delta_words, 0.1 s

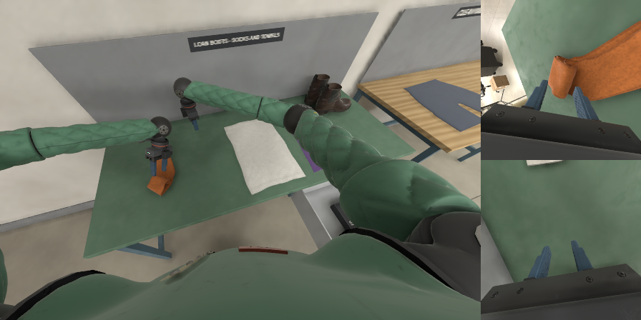R -241 596 653, 0 100 0, 42 0 -91, 40. L -377 639 390, -21 82 -52, 32 57 76, 50. Base. Head -8 54. Camera 916, 0 82 58, 100 0 0

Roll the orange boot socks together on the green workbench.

R left 1 up 1 near 2 tipaway 0 L left 12 up 9 near 21 tipaway 14 tipright 7 B500500500
